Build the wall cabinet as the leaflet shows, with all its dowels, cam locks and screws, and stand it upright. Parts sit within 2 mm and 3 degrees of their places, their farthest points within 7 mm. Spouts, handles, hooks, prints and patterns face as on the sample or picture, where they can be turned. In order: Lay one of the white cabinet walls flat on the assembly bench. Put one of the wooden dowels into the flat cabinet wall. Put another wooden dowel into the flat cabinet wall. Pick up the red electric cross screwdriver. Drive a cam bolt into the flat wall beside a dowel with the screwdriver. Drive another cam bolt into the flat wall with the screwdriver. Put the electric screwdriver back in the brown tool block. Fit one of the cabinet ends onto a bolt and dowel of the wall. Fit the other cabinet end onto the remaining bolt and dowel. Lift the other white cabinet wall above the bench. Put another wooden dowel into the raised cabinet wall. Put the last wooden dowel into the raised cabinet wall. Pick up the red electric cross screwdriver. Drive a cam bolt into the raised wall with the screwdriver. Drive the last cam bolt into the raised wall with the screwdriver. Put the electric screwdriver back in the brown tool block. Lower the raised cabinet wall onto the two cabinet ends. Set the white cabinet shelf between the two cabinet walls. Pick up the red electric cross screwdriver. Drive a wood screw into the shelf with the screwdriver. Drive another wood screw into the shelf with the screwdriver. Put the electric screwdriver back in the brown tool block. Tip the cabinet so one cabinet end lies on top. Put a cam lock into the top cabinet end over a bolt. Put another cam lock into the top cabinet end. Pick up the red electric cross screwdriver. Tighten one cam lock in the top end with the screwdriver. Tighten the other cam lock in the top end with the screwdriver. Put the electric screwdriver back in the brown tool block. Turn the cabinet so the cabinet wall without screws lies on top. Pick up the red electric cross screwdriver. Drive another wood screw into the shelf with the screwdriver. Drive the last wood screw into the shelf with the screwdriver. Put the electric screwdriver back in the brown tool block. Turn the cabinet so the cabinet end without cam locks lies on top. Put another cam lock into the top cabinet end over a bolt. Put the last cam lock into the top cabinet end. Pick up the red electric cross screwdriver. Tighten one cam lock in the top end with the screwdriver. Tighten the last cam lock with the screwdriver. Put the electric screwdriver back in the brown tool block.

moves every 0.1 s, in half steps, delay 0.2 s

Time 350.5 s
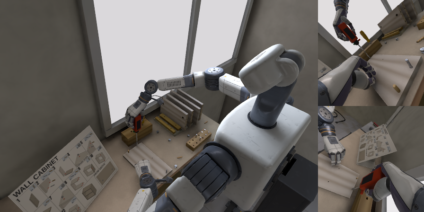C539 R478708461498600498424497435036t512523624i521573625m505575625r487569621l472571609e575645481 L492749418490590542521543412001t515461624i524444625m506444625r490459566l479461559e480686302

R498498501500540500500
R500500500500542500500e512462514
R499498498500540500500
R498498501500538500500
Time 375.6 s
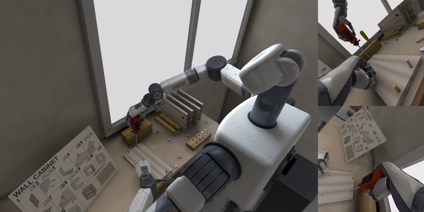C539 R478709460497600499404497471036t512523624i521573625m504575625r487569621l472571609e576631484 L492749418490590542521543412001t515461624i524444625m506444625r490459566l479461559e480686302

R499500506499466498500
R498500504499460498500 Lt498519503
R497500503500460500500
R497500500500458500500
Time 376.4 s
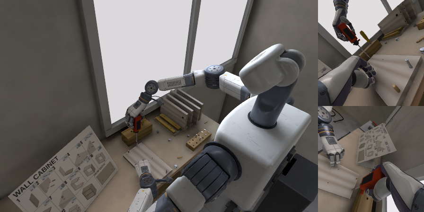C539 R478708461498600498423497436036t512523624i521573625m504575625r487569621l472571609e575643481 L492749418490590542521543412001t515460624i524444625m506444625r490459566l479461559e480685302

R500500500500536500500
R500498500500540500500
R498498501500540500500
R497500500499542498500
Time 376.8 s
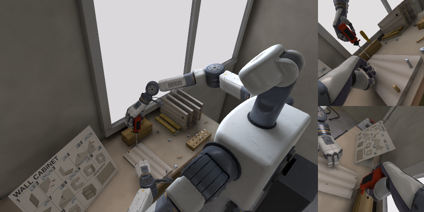C539 R478709461497600499416497445036t512523624i521573625m504575625r487569621l472571609e576640483 L492750418490590542521543412002t515461623i524444625m506444625r490459566l479461559e480686302

R497500500497534500500e498454501
hold
hold
R497500500500500500500 Lt499519504
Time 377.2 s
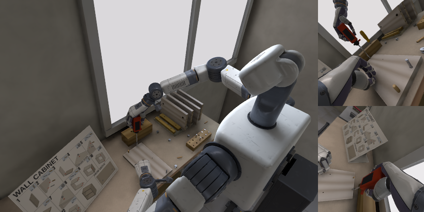C539 R478709461497600499405497469036t512523624i521573625m504575625r487569621l472571609e577632484 L492750418490590542521543412002t515461623i524444625m506444625r490459566l479461559e480686302

hold
hold
R498496501
R498494501500498500500t505533488
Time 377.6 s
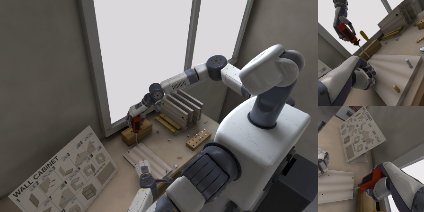C539 R478709461497600499404497471036t512523624i521573625m504575625r487569621l472571609e576630484 L492749418490590542521543412002t515461624i524444625m506444625r490459566l479461559e480686302

R498492501500490500500
R498492501500480500500
R498492504500472500500
R498492504500468500500
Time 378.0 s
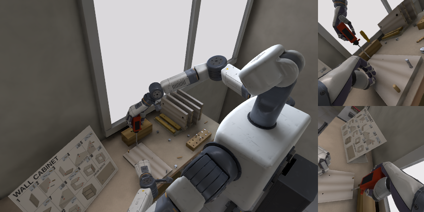C539 R478708461497600499406497467036t512523624i521573625m504575625r487569621l472571609e577631484 L492749418490590542521543412002t515461624i524444625m506444625r490459566l479461559e480686302

R497494503499464498500
R496494501499460498500 Lt499518504
R497496500500460500500
R497498500500464500500e480514485
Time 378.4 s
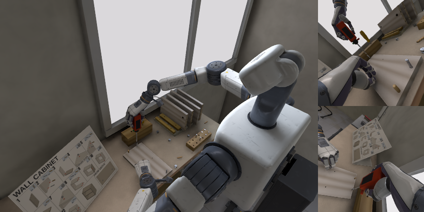C539 R478706461498600498415497447036t512523624i521573625m504575625r487569621l472571609e577638483 L492749418490590542521543412002t515461624i524444625m506444625r490459566l479461559e480686302

R498500501500478500500
Lt498519503
R498500501500498500500
hold
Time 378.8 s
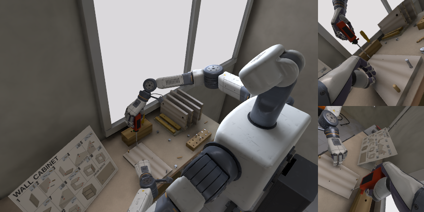C539 R478706461498600498428497431036t512523624i521573625m504575625r487569621l472571609e574641481 L492749418490590542521543412001t515460624i524444625m506444625r490459566l479461559e480686302

hold
R498502501 Lt498520502
R500506500
hold
R498504501
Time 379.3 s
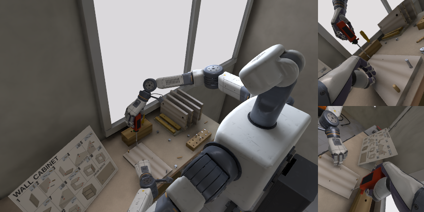C539 R478706461498600498428497431036t512523624i521573625m504575625r487569621l472571609e573641481 L492749418490590542521543412001t515460624i524444625m506444625r490459566l479461559e480686302

R498502501 Lt498519504
hold
hold
hold
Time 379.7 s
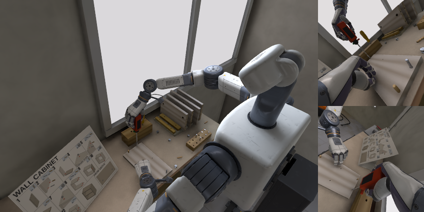C539 R478707461498600498428497431036t512523624i521573625m504575625r487569621l472571609e574642481 L492750418490590542521543412002t515461623i524444625m506444625r490459566l479461559e480686302

hold
R497500500
R497502500 Lt499519503
R497504500
R498504501
R498504501
R500504503
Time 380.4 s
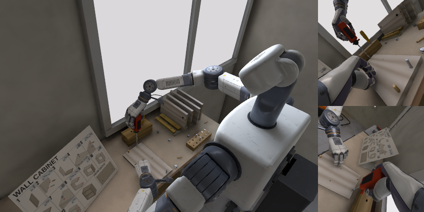C539 R478708461498600498428497431036t512523624i521573625m504575625r487569621l472571609e574642481 L492749418490590542521543412002t515461623i524444625m506444625r490459566l479461559e480686302

hold
R498506504
hold
R498508501
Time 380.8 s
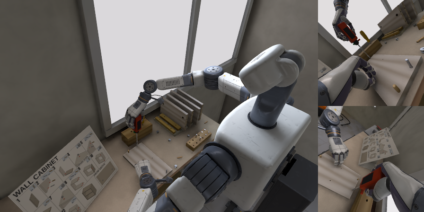C539 R479708461498600498428497431036t512523624i521573625m504575625r487569621l472571609e574643481 L492750418490590542521543412002t515461623i524444625m506444625r490459566l479461559e480686302

hold
Lt499518504
hold
Lt499517504
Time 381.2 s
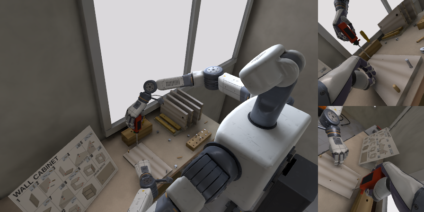C539 R479709461498600497428496431036t512523624i521573625m504575625r487569621l472571609e574643481 L492750418490590542521543412002t515461623i524444625m506444625r490459566l479461559e480686302

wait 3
R498506504 Lt499518503
R498508504 Lt499519503
R498512504
R498514504
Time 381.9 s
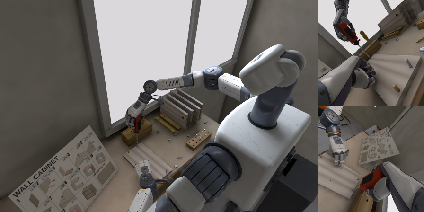C539 R479709461498600498428496431036t512523624i522573625m505575625r487569621l472571609e574643481 L492749418490590542521543412001t515460624i524444625m506444625r490459566l479461559e480686302

R499516506
R499518506
R499520506 Lt499519503
hold
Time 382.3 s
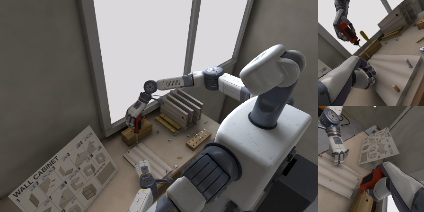C539 R479709461497600497428496431036t512523624i522573625m505575625r487569621l472571609e574644481 L492749418490590542521543412001t515460624i524444625m506444625r490459566l479461559e480686302

Lt498520503
hold
hold
Lt499520504
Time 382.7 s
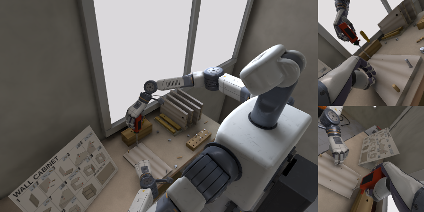C539 R479709461497600497428496431036t512523624i522573625m505575625r487569621l472571609e574644481 L492750418490590542521544413001t515460623i524444625m506444625r490459566l479461559e480686302

R498518504
hold
hold
hold
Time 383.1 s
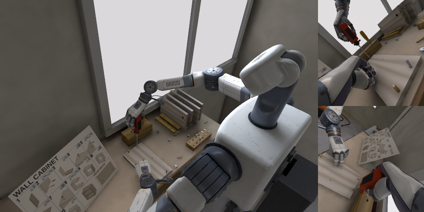C539 R479709461497600497428496430036t511523624i522573625m505576625r487569621l472571609e574644481 L492749418490590542521544413001t515461624i524444625m506444625r490459566l479461559e480686302

hold
R499518506
hold
hold
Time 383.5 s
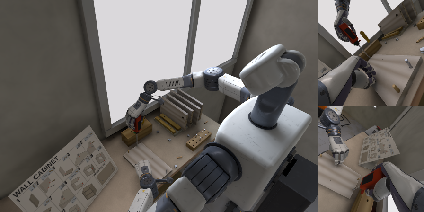C539 R479709461497600497428496430036t511523624i522573625m505576625r487569621l472571609e574644480 L492749418490590542521544413001t515461624i524444625m506444625r490459566l479461559e480686302

R498518504
Lt499521503
hold
Rt507532489m500486496
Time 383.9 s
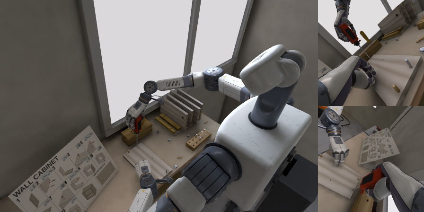C539 R479709461497600497428496430036t511523624i522573625m505576625r487569621l472571609e574644480 L492749418490590542521544413001t515461624i524444625m506444625r490459566l479461559e480686302

hold
hold
R498518504
hold
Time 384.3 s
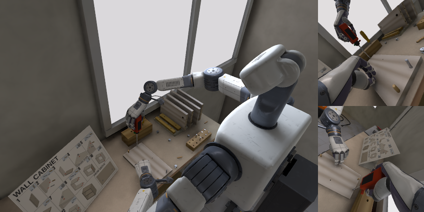C539 R479710461497600497428496430036t511523624i522573625m505576625r488569621l472571609e574644480 L492749418490590542521544413002t515461624i524444625m506444625r490459566l479461559e480686302

Lt500520504
R499518506
hold
Lt500521503
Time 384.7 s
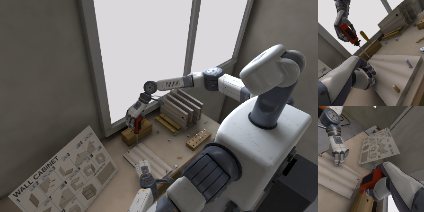C539 R479710461497600497428496430036t512523624i522573625m505576625r488569621l472571609e574644480 L492749418490590542521544413002t515461624i524444625m506444625r490459566l479461559e480686302

hold
R498520504
hold
hold
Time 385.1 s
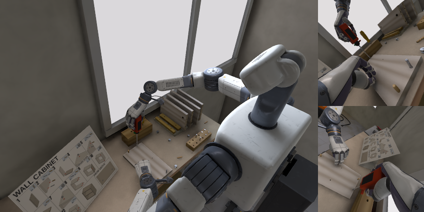C539 R479710461497600497428496430036t512523624i522573625m505576625r488569621l472571609e574645480 L492749418490590542521544413001t515461624i524444625m506444625r490459566l479461559e480686302

Rt508533488m499486496
hold
hold
R499520506
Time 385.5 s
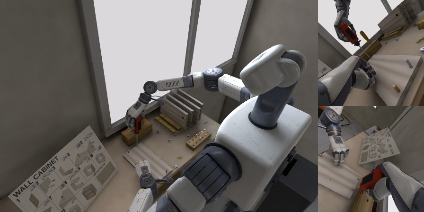C539 R479710461497600497428496430036t512523624i522573625m505576625r488569621l472571609e574645480 L492749418490590542521544413002t515461624i524444625m506444625r490459566l479461559e480686302

hold
hold
Lt499520504
hold
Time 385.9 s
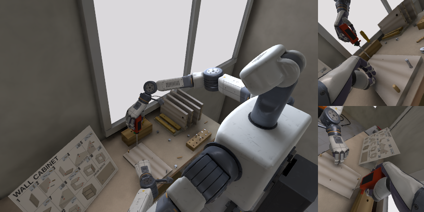C539 R479710461497600497429496430036t512523624i522573625m505576625r488569621l472571609e574645480 L492749418490590542521544413002t515461624i524444625m506444625r490459566l479461559e480686302

hold
R498520504
hold
hold
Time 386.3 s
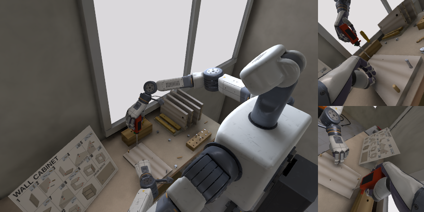C539 R479710461497600497429496430036t512523624i522573625m505576625r488569621l472571609e574645480 L492749418490590542521544413001t515461624i524444625m506444625r490459566l479461559e480686302

R499520506
hold
hold
hold
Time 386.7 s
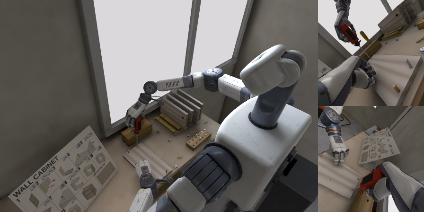C539 R479710461497600497429496430036t512523624i522573625m505576625r488569621l472571609e573645480 L492749418490590542521544413001t515461624i524444625m506444625r490459566l479461559e480686302

R499522506
Lt499521503
hold
R499524506
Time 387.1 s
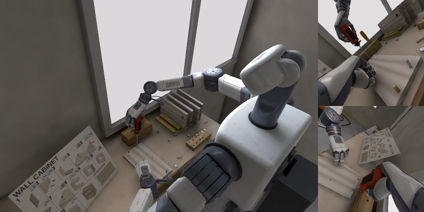C539 R479710461497600497429496430036t512523624i522573625m505576625r488569621l472571609e574645480 L492749418490590542521544413001t515461624i524444625m506444625r490459566l479461559e480686302

hold
Lt499521503
R499524506
hold
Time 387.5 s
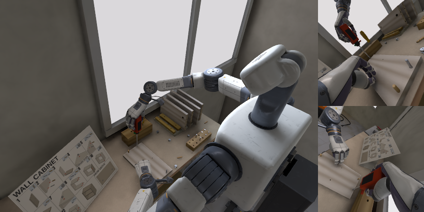C539 R479710461497600497429496430036t512523624i522573625m505576625r488569621l472571609e574645480 L492749418490590542521544413001t515461624i524444625m506444625r490459566l479461559e480686302

Lt499521503
hold
hold
hold
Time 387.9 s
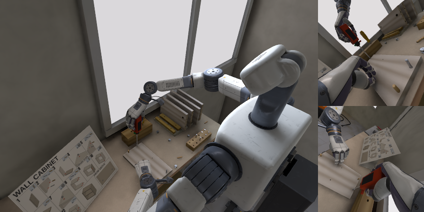C539 R479710461497600497429496430036t512523624i522573625m505576625r488569621l472571609e574645480 L492749418490590542521544413001t515461624i524444625m506444625r490459566l479461559e480686302

R499524506
hold
hold
hold
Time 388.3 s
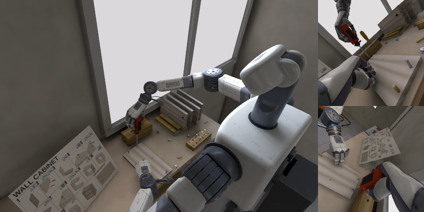C539 R479711461497600497429496430036t512523624i522573625m505576625r488569621l472571609e574645480 L492749418490590542521544413002t515461624i524444625m506444625r490459566l479461559e480686302

hold
Rt509533488
hold
hold
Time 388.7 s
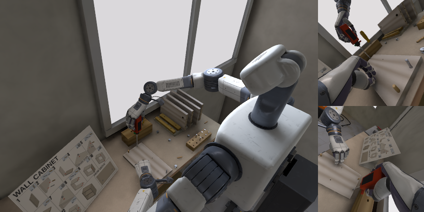C539 R479711461497600497429496430036t512523624i522573625m505576625r488569621l472571609e574645480 L492749418490590542521544413002t515461624i524444625m506444625r490459566l479461559e480686302

hold
hold
hold
hold
R499524506
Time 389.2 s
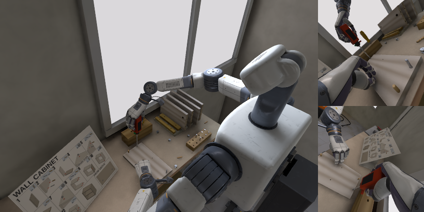C539 R479711461497600497429496430036t512523624i522573625m505576625r488569621l472571609e574645480 L492749418490590542521544413002t515461624i524444625m506444625r490459566l479461559e480686302

hold
hold
Rt507533488m500487497
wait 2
R498516504
R498508504502502499500
